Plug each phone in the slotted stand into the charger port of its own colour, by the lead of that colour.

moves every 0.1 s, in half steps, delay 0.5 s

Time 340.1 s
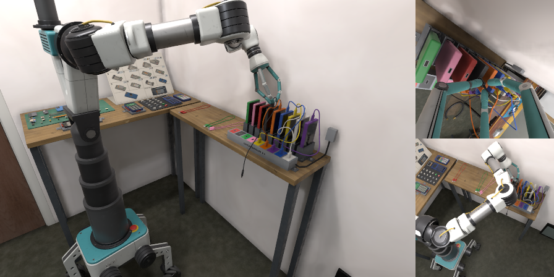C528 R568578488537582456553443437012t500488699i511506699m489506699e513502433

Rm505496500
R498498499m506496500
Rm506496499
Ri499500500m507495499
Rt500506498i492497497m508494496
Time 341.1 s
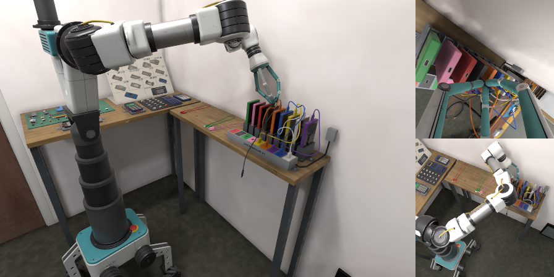C528 R568578488537582456553442437003t500491700i508503700m496504701e513502433

Rt500510496i486493494m515490492
Rt500511496i484492493m516489492
R497500501t500512496i483491493m517488491
R496504500i482490492m518487491
R495510502t500513495i481489491m520486490
R493514501t500514494i479488490m521485488
R493518501t500515494i478487489m522484488
R495518502501500503500t500515494i477486488m523483487
R496516500t500515494i475485487m524481486
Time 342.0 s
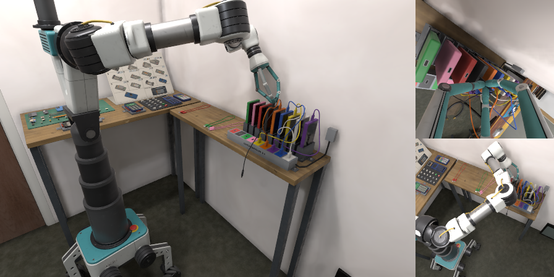C528 R568578488537582456552442437000t500495698i507504699m497504700e513502433

Ri474483487m526480485
hold
hold
R500508496
R501500494
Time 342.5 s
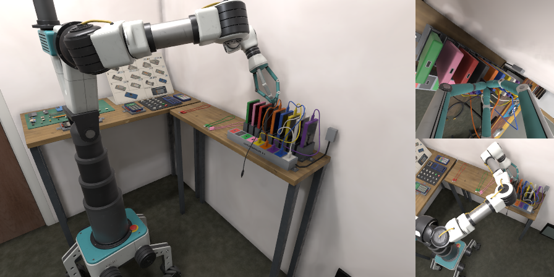C528 R567578488538582456552442437000t500498697i507506699m498507700e513503434

R501496494
R500494496
hold
hold
R496496498
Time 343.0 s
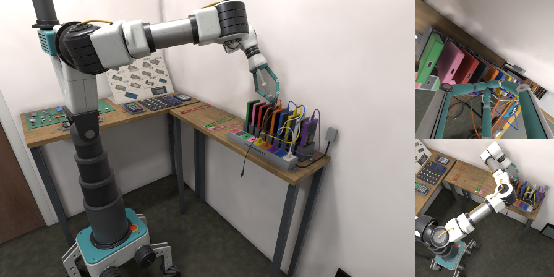C528 R567578488538582457552443437000t500499696i507506699m498507700e513503433

hold
Rt500513496i478486489m521483488
Rt500510497i481488491m518485490
Rt500508497i484490492m515487491
Rt500499500i493495496m504493496
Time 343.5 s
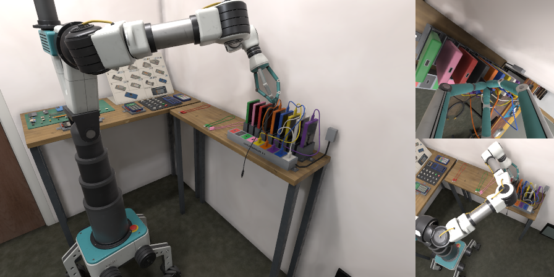C528 R568578488537582457553443437000t500497697i507505700m498506700e513503432

Rt500490502i504501499m492500499
Rt500487503i508504500m487503500
Rt500487503i509505501m487505500
Ri505503501
Rt500499500m498501500
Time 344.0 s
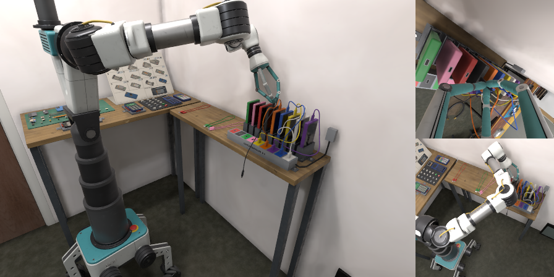C528 R568578488537582457553443437000t500497697i507505699m498505700e513502432

Rm501500500
hold
hold
R483470508t500496500i504502500m497502500
R469444515500498500500e493470501
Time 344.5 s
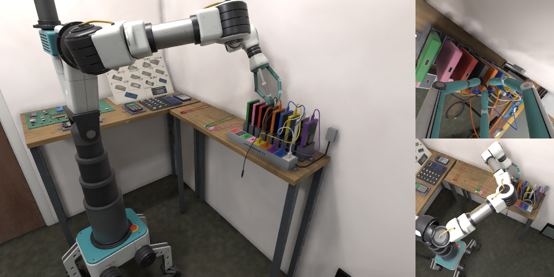C528 R568578488537582457553443437022t500483700i515508700m485509699e513502432

R454426510505488509500i503502500
R444426492510474518500
R441440471517460530500
R442454454525448538500
R443464447527442543500
R443472446528438546500
R440484444523436541500
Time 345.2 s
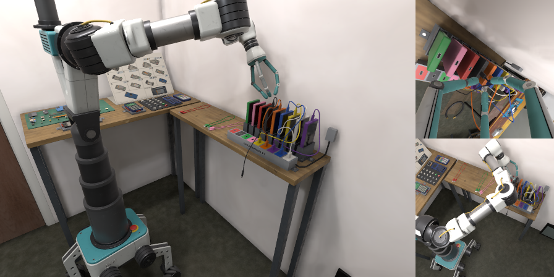C528 R562569489536585461559447439029t500479700i518510700m482511699e512497429

R439496441517432536500
R435512440509428528500e478530400
R434526437502424521500e475530410
R434540437500420515500e473532415
R434548437499420513500
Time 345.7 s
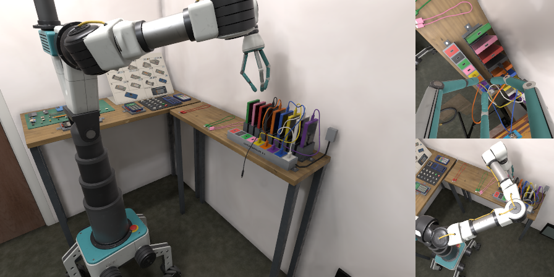C528 R549563481520597489590477464030t500479700i518511700m482511699e510498400

R437550436499418513500
R438556439499420513500
R443570441499422506500
R451592445502426496500
R462620452506432481500
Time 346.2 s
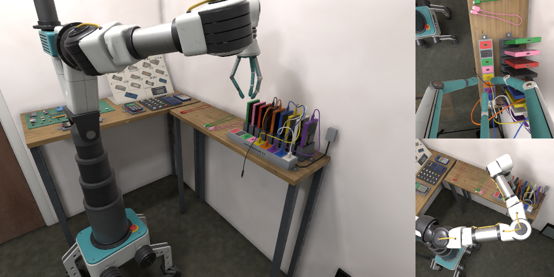C528 R536569468508600500598493516030t500479700i518511700m482511699e505504381

R475644458511438470500
R483656466515442463500
R485658469517444462500
R487638475516452465500
R488610479513460471500
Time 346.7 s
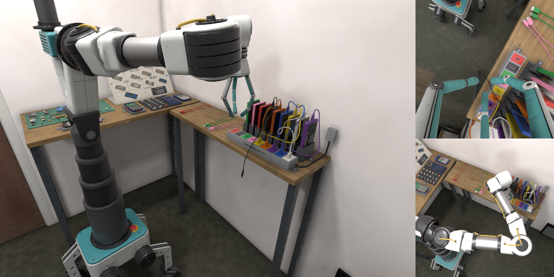C528 R525586457506600503575493566030t500479700i518511700m482511699e497515366

R491568487509476480500
hold
hold
hold
hold
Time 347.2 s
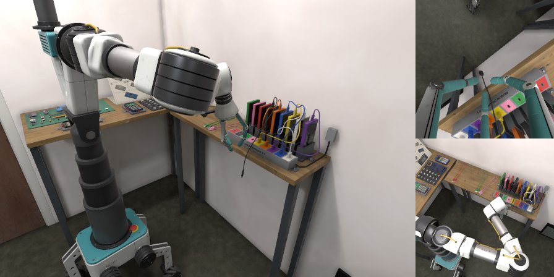C528 R524616451526595519542471586030t500479700i518511700m482511699e486524351

R498498499500500500500
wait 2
R502506501493476492500
R505514502484454482500
R508522501478436475500
R510522502476432471500
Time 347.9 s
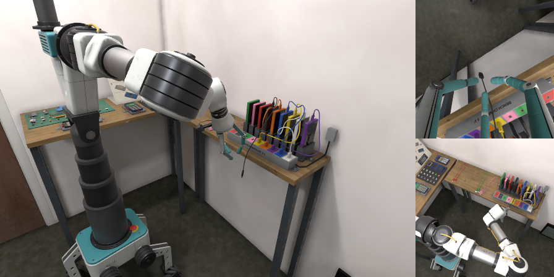C528 R524620451529593523536467587030t500479700i518511700m482511699e484524350

R508522501476430471500
R508522501476430471500
R509524500476430471500
R511524501476430471500
R511524501476428471500
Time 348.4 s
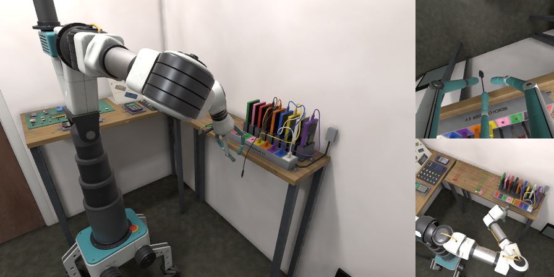C528 R526624451533592523504474597030t500479700i518511700m482511699e485525351

R509522500478428472500
R509522500478430472500
R509522500477430470500
R511522501477430470500
R511522501478432472500
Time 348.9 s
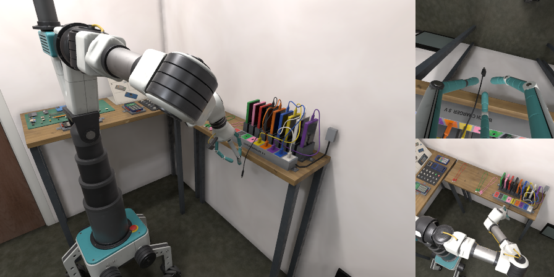C528 R529629451539588525453496588030t500479700i518511700m482511699e486526352

R507516499484452482500
R502506501492474490500
hold
R497498501
hold
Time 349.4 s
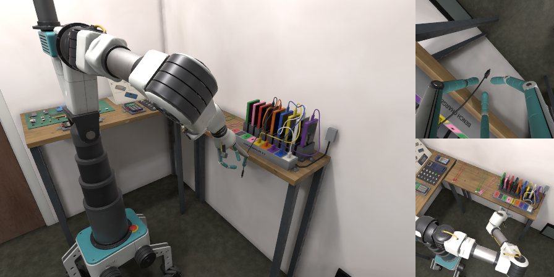C528 R532634452543585532418522553030t500479700i518511700m482511699e486526352

hold
R504512506
R510526511
R516534514
R517534512
R514528513
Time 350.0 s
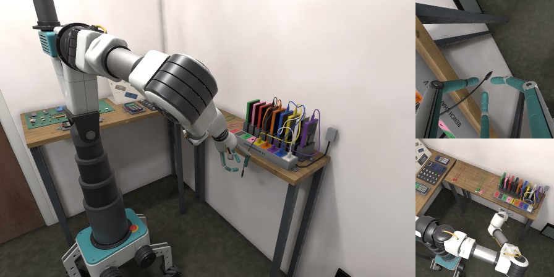C528 R533635452543584533414527542030t500479700i518511700m482511699e486526352

R512524512
R507516508
hold
hold
hold
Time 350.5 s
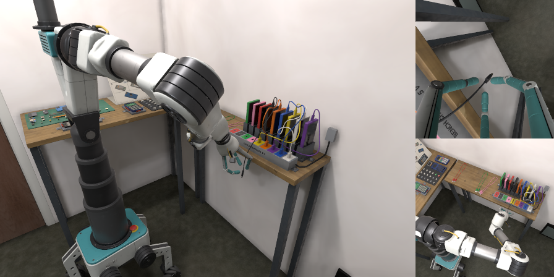C528 R535641454543584533414527542030t500479700i518511700m482511699e490529356

Rt500504500i497499500m502499500
Rt500506500i495497500m504497500
Rt500506500
Rt500506500i496497500m504498500
Rt500506500i495497500m504498500
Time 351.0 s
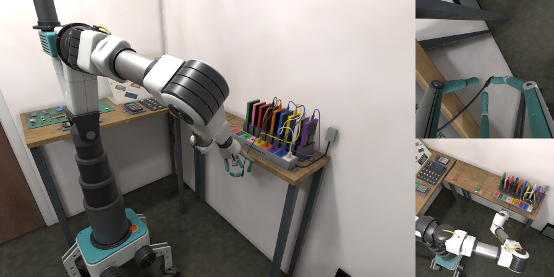C528 R537644455543584533414527542030t500479700i518511700m482511699e491530358

Rt500506500m504498500
Rt500506500i495498500m504498500
Rt500506500i495497500m504498500
Rt500506500i495497500m504498500
Rt500506500i495497500m504497500
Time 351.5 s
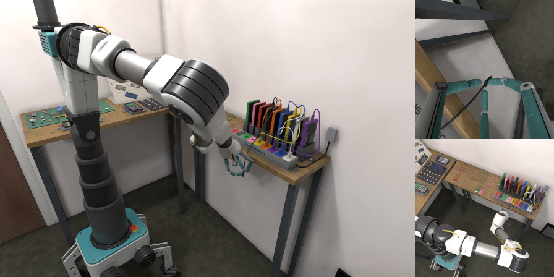C528 R537644455543584533414527542016t500487700i513507700m487508699e491530358

Rt500507499i499499499m504496500
Rt500506498i494496498m505496498
Rt500511495i488493495m510493495
hold
hold
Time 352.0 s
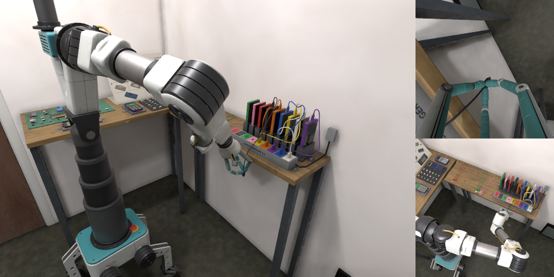C528 R537644455543584533414527542002t500495701i507504700m492506700e491530358

Rt500510496i489492495m510493496
Rt500512495i488491494m511492495
Rt500513495i486490494m513491494
Rt500514495i485489493m514490494
Rt500513495i487490494m513491494
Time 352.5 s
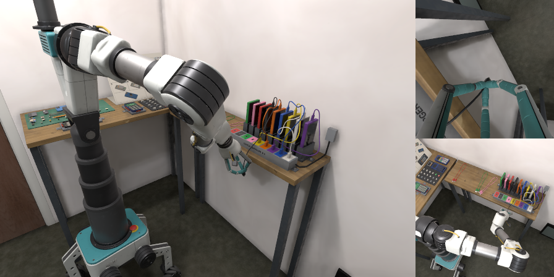C528 R537644455543584533414527542000t500497700i504504700m494505699e491530358

R489482495t500509497i491492496m508493497
R476456485498500504500
R464426483497504507500t500510496i490492495m510493496
R454402495496510514500t500512495i488491494m511492495
R448386522498520519500t500513495i487490494m513491494
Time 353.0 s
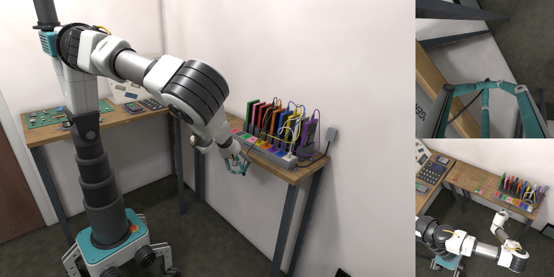C528 R537644455543584533414527542000t500497700i504504700m495505699e491530358

R445378554500532524500t500512495i488491494m511492494
R447374577503540528500t500510496i491492496m508494496
R454374591503544528500
R467382597498546523500
R481398604492548514500i490492495m509493496e590482625
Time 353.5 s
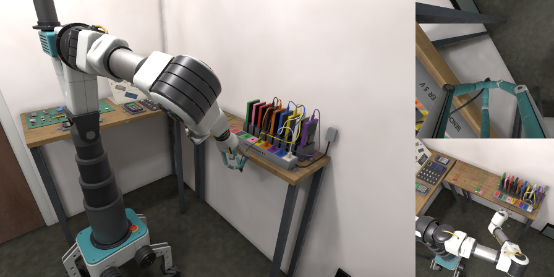C528 R531632453540586531414524545000t500497700i504504700m494505700e486526352

R495414603486548507500t500512495i488491494m511492495e592478650
R506428597484546501500t500510496i491492496m509493496e581470655
R507444576487536499500
R503466546
Ri490492495
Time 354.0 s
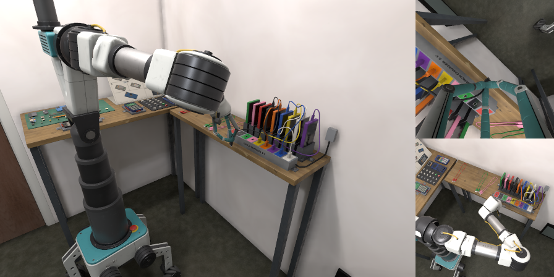C528 R522607469531592522428508569000t500497700i504504700m494505699e498524367

Rt500512496i489491495m511492496
Rt500513495i487490494m512491495
Rt500514494i486489493m514491493
Rt500510496i490492496m509493496
Ri491492496m508494496
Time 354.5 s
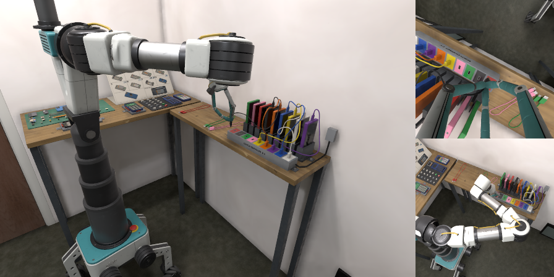C528 R524596484534594505448514584000t500497700i504505700m494505699e510520390

Rm509493496
R504500502497520501500t500511496i489491495m510493496
R512502503496546500500t500512495i488490494m512492495
R519504506493568501500t500513495i486490494m513491494
R523506508493578501500t500514494i486489493
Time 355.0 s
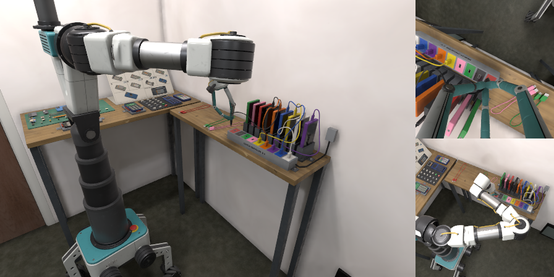C528 R524595484534594505448514584000t500497700i503505700m494505699e510520390

R524504509493582501500t500510496i491492496m508494496
R525504507493582501500e512498569
R525506507493582501500e510498570
R527506508494582499500e507502562
R524514509494566499500e505506553
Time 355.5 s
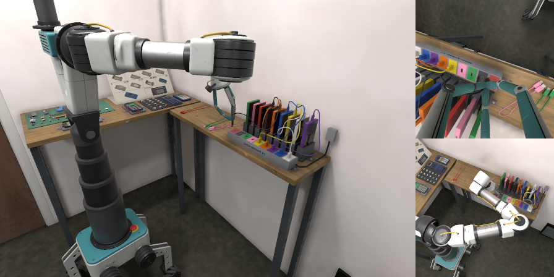C528 R526596484533594494471516594000t500497700i503505700m494505699e513520399

R524524509496546498500
R518524508498524499500
hold
hold
hold
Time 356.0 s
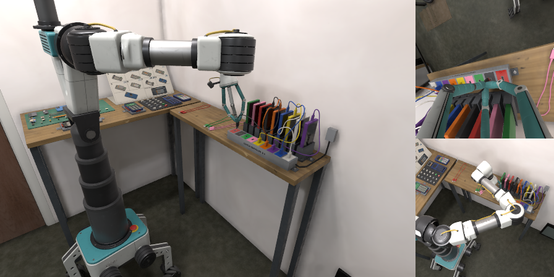C528 R532598484522594473528521594000t500497700i503505700m494505699e515520414

hold
hold
hold
hold
hold
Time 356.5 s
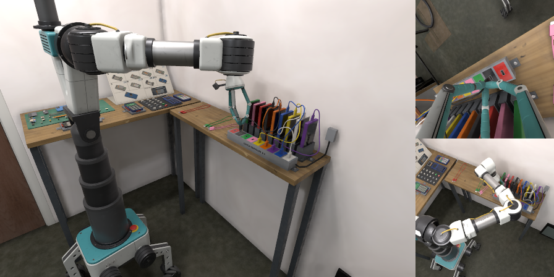C528 R534602485517593468542522588000t500497700i503505700m494505699e515522417

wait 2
R497498501
R497504501502504501500
R499510502502506501500
R499514502502506501500
R499512502
R497510501
R498508499
R496506498
hold
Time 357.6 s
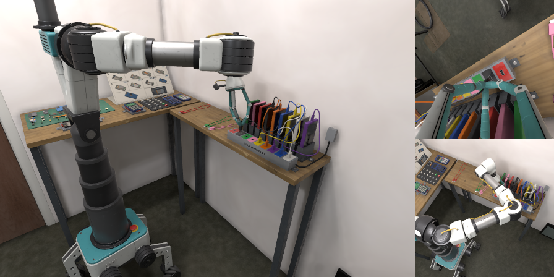C528 R535603485516594469544521587000t500497700i503505700m494505699e515522417

hold
hold
R498506499
R497510501
R497514501
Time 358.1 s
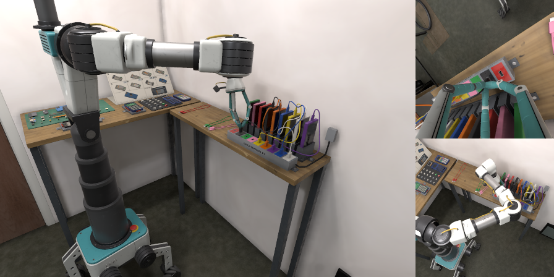C528 R535605485516594469544521587000t500497700i503505700m494505699e515523417

R496516500
R496518498
R496520498
R498524499
R498524499
hold
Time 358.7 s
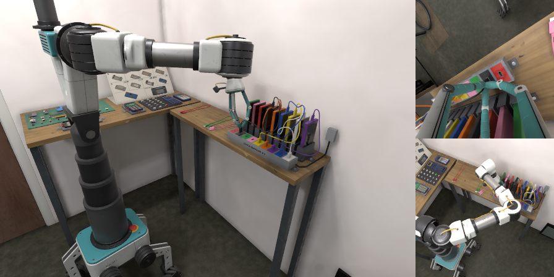C528 R535606486516594469544521587000t500497700i503504700m494505699e515524418

hold
hold
R497510497
R498504495
R498498495
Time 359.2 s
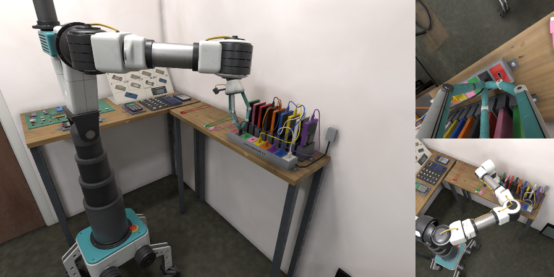C528 R534607486517594469545521587000t500496700i503504700m494504699e515525418

R498494495
R497492497
hold
Rt500511496i490492495m510493496
Rt500512496i489491495m511492496
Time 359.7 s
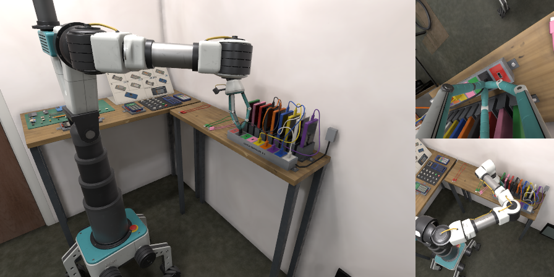C528 R535607486516594469544521587000t500496700i503504700m494504699e515524418

Rt500513495i487490494m513491495
Rt500514495i486489493m514491494
Rt500515494i484488492m515490493
Rt500516493i483487491m516489492
Rt500513494i486489492m514490493
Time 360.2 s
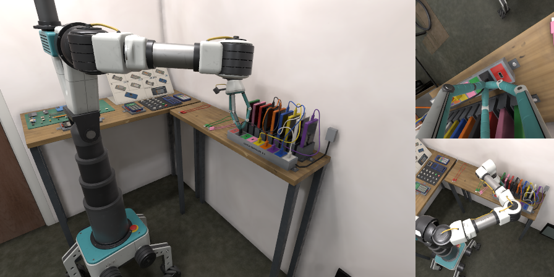C528 R535607485516594469544521587000t500497700i503505700m494505699e515524417

Rt500502497i496495496m505496497
Rt500490499i507501499m495502499
Rt500487500i511504500m491504500
Rt500487501i510504501m491504501
Rt500494501
Rt500499500m498501500
Rm500499500
Rm501499500
hold
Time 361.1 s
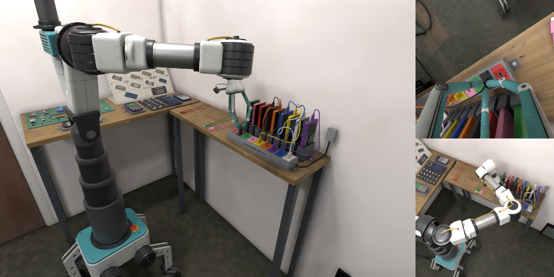C528 R535606485516594469544521587018t500484699i513508699m487508699e515524417

hold
R491466509
R485434519502500501500
R466408522507504503500e501460498
R441402515516506507500
R405410496531514514500
R374420487544520520500
R358442508543524522500
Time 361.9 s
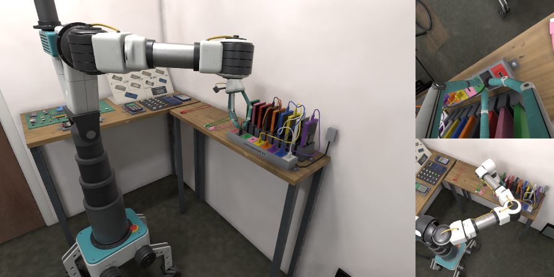C528 R534602486516594469544521587021t500483700i514508699m486508700e515523418

R357462545532526521500e497492479
R373488596516526518500e508494561
R391508633501524516500
R404520652494522513500
R411524657491522511500
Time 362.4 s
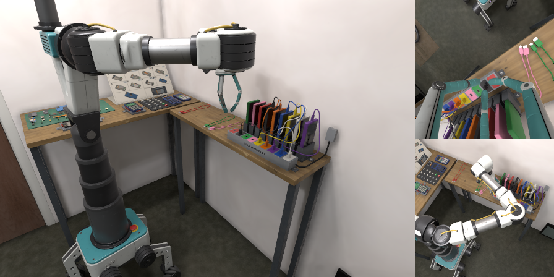C528 R514586488505599490552506585021t500483700i514508699m486508700e514517405

R411524657491522509500e478512674
R413524656491522509500e464512670
R414526654491520509500e451514665
R420530652491520509500e439520657
R432540640491516509500e433528643
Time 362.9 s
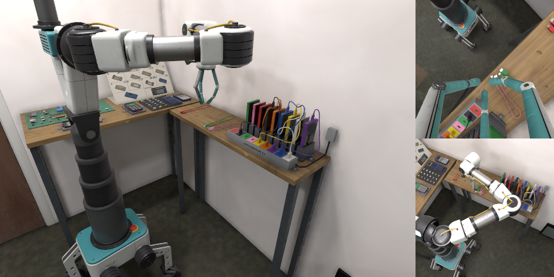C528 R491587514493600493565510576021t500483700i514508699m486508700e514517429

R449552626491512509500e429536628
R469566607491508509500e428544610
R484574594493504510500e427548598
R494576581493502510500e423548588
R498570567494500508500e421544581
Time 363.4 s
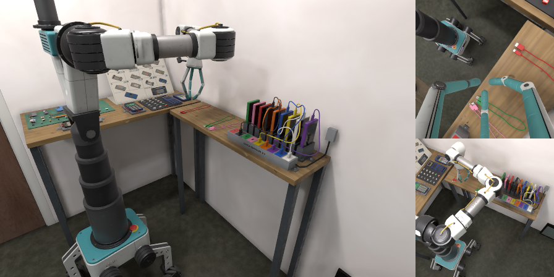C528 R474593546485598487574520564021t500483700i514508699m486508700e504520465

R500548544e442532555
R499526522e468516532
hold
hold
hold
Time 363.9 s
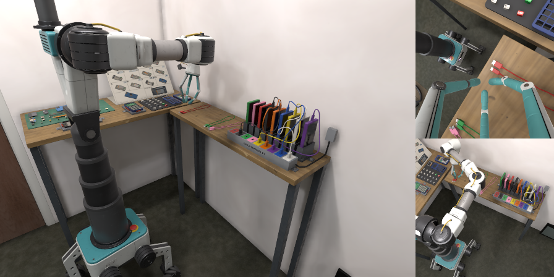C528 R470607565476595481574531560021t500483700i514508699m486508700e488529487

hold
R494512504t500505500i496498500m505498500
R490528508
R486540511t500505500i496498500m504498500
R485542513t500504499i495498499m505497498
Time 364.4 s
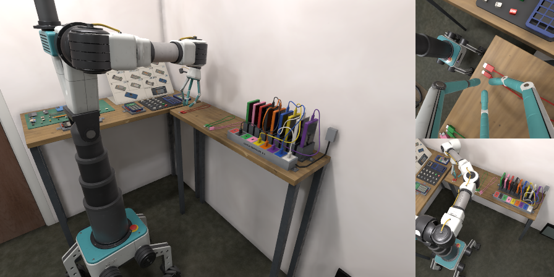C528 R470611568476595480574531560021t500483700i514508699m486508700e485531490

R490536508t500510496i488493495m513492495
R492528503t500500501i499500500m499500500
R496520500t500497502i503502502m496502502
R496514500
Rt500499500
